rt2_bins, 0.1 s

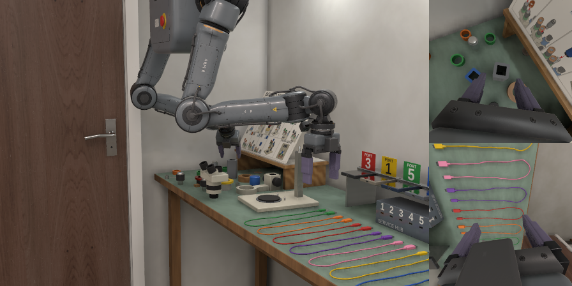R 269 -380 194, 0 0 -100, -96 -27 0, 94. L 320 453 112, 31 49 -82, 85 -53 0, 62. Base. Camera -492 -1664 528, 33 93 -16, 94 -33 0

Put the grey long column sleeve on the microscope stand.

0 128 128 128 128 128 128 0 131 132 121 126 129 128 100 128 128 128
